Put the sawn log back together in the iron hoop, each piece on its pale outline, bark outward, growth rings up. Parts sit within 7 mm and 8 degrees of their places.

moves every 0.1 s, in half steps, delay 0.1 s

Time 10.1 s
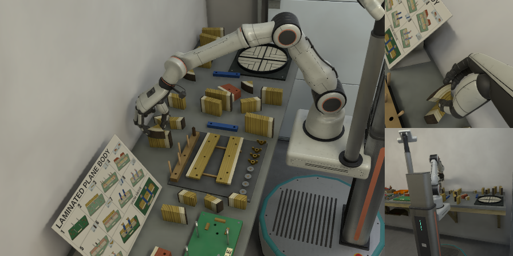C542 R439786574499600499403499478040t521534676i534598679m508593677r486559580l469559573e567691582

R556502598500536497500r500502499
R556504598503536498500
R555504596503536498500
R556504598503536498500
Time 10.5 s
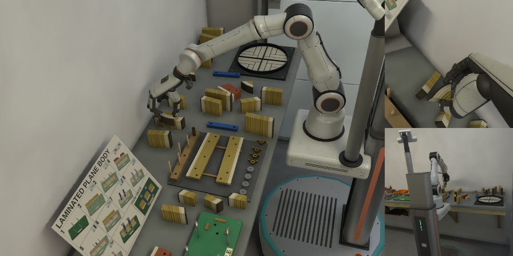C542 R451787597500600499400500508040t521534676i534598679m508593677r486561579l469560573e580685586

R554504599503536498500
R553502597503536498500
R554502599502536499500
R554504599502536499500
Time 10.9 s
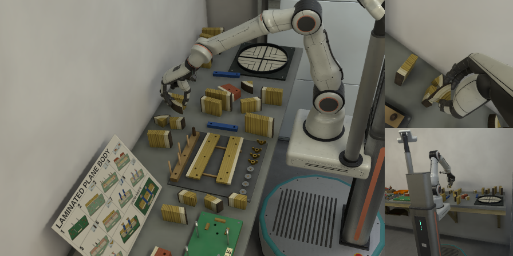C542 R462787618500600499406500534040t521534676i534598679m508593677r486561579l469560573e587682588

R554504599503536498500
R554502599503536498500
R554502599503536498500
R554504599503536498500
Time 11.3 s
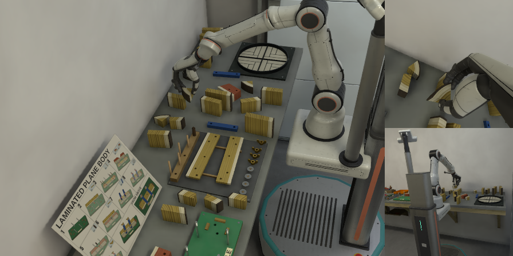C542 R473788640500600499418500558040t521534676i534598679m508593677r486561579l469560573e591682590

R555504596502536499500
R555504596502536499500
R555504596503534498500
R556504595502536496500
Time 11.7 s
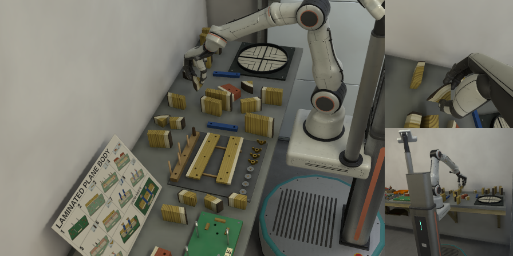C542 R484789660500600499436501577040t521534676i534598679m508593677r486561579l469560573e592682593

R559504595500536497500
R558504594503536498500
R561502594503536498500
R563504593503536498500
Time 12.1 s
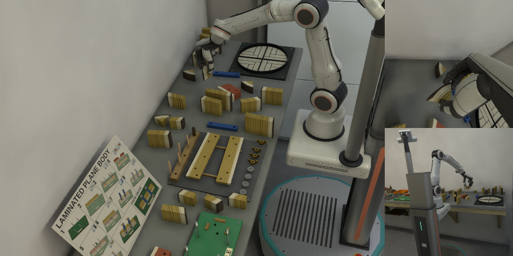C542 R496790681500600499459501591040t521534676i534598679m508593677r486561579l469560573e591683597

R561504591502534499500
R563504590502536499500
R566502591503536498500
R569502588503534498500
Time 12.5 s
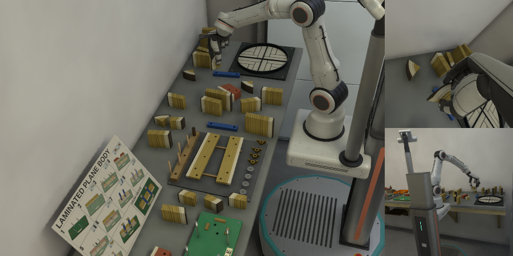C542 R509791701500600499484501599040t521534676i534598679m508593677r486561579l469560573e589685604

R569504586502534499500
R569504586502534499500
R572504586503536498500
R574504582502534499500
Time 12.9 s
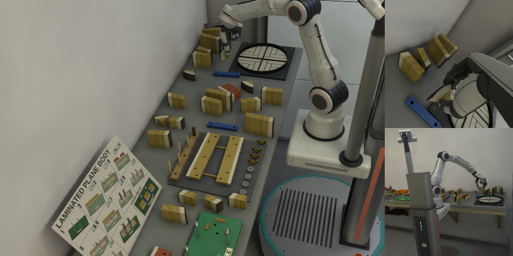C542 R524791719500600499510501599040t521534676i534598679m508593677r486561579l469560573e587688612

R575504579502534499500
R579504578500534497500
R578506574500532497500
R580510573503532498500
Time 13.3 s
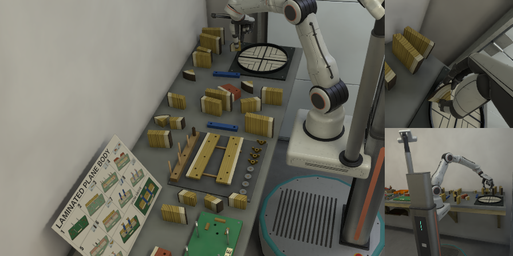C542 R540793737500600498534502594040t521534676i534598679m508593677r486561579l469560573e587693622

R579516571503532498500t502512498m501499500
R573524563502528499500
R565530552502524499500
R545532534502516499500
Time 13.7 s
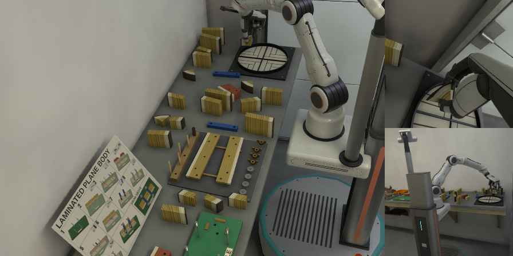C542 R556798751500600498553502585040t522534676i534598679m509594678r486561579l469560573e587700633

R522530516502508499500
R508518504
hold
R500498497502500499500
